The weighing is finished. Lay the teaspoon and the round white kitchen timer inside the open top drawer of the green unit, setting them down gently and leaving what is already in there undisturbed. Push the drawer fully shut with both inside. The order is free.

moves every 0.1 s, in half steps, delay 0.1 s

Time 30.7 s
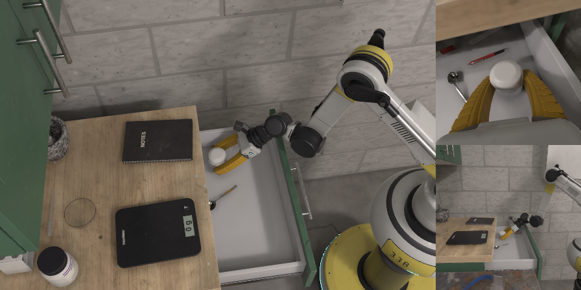C557 R492822446424564490487500599059e582697426

R500500500
hold
R500500500500500500521
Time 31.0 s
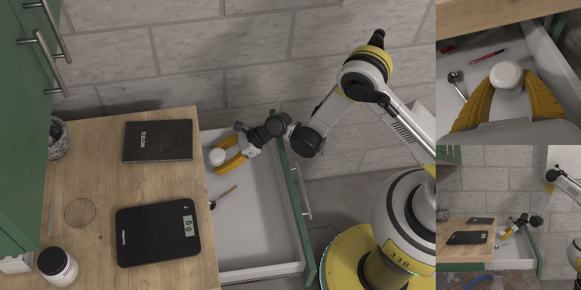C557 R492822446424564490487500599059e582697426

hold
hold
hold
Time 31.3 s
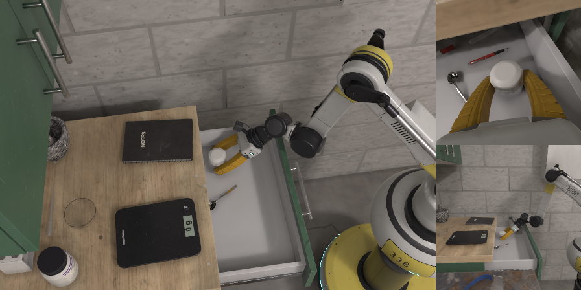C557 R492822446424564490487500599059e582697426

hold
hold
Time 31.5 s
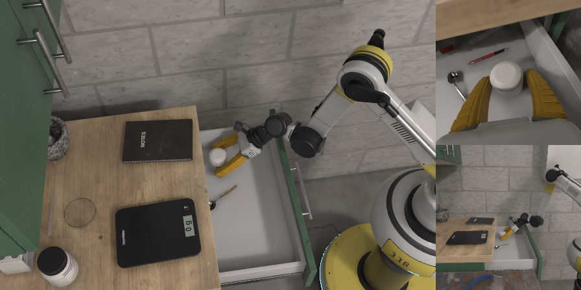C557 R492822446424564490487500599078e582697426

hold
hold
R509476501
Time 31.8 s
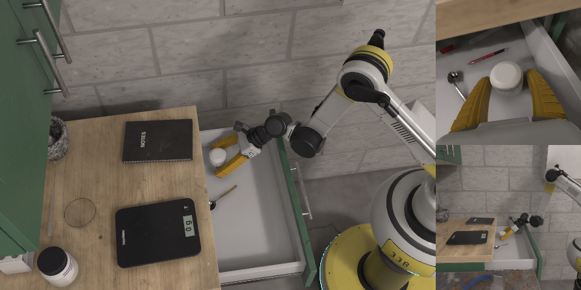C557 R492822446424564490487500599081e582697426

R522450503
R540428506500494500500
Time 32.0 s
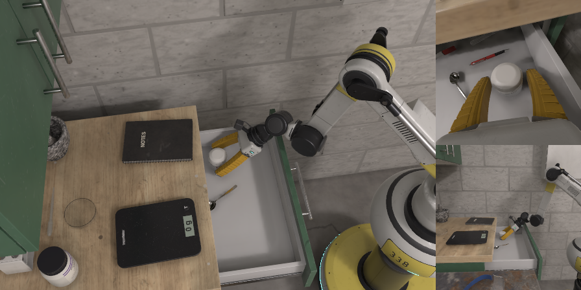C557 R493818446424564490487500599081e583695426

R550418511501488502500
R564420517499478504500
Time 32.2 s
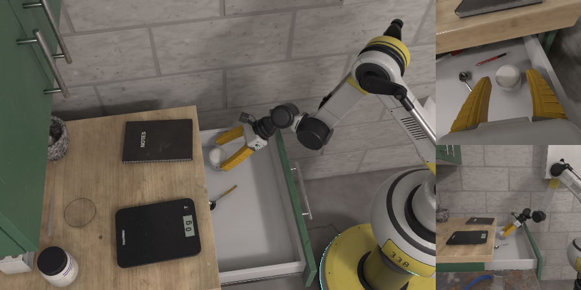C557 R498810447425565488485500599081e588688425

R576428520497470505500
R581442524497466505500
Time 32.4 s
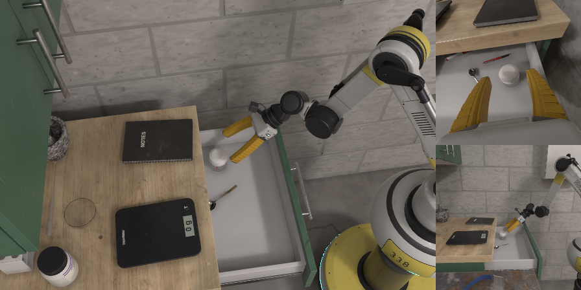C557 R505802449425563481476500597081e596681425

R588448524497464505500
R597456527497466505500
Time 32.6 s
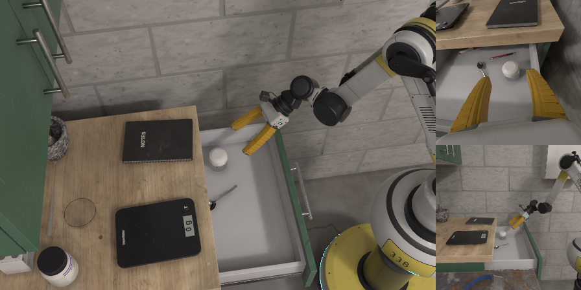C557 R515796451427562472464500593081e603677426

R601468526497472505500
R603482526497478503500
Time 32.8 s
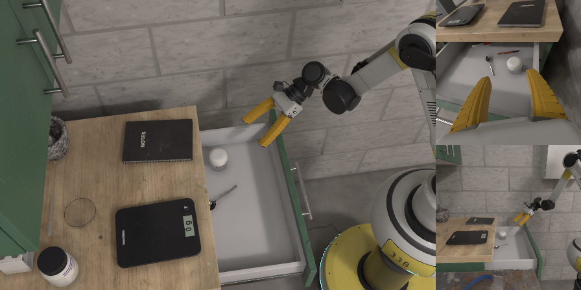C557 R523792453429561465456500590081e610675428

R607492526498482501500
R608500528498486501500
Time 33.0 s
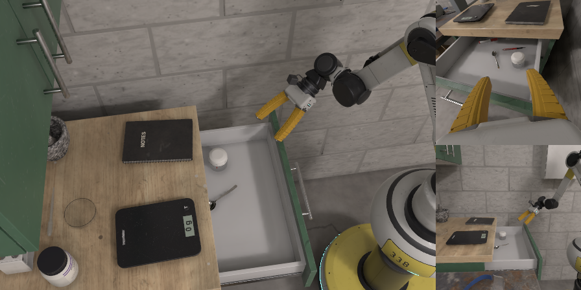C557 R537789457432560458447500585081e615674430

R600510524498488501500
R585530521500490500500
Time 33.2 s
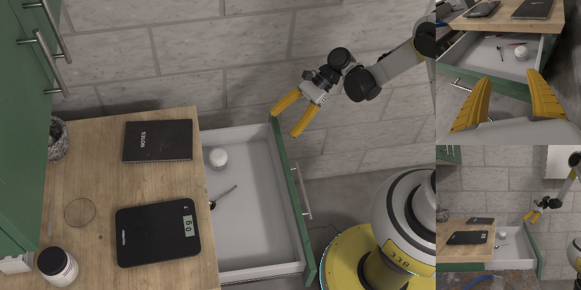C557 R548789459433559455444500583081e620673433

R560550516499492498500
R530568509499494498500
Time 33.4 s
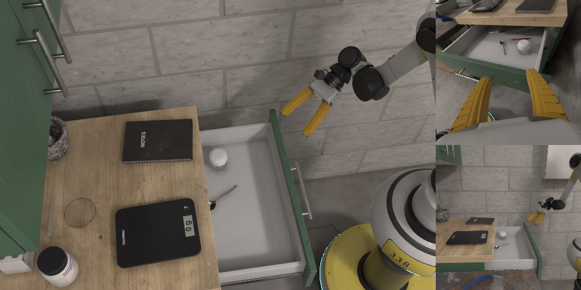C557 R556793461434559453442499581081e623675437

R508578504
R496568501
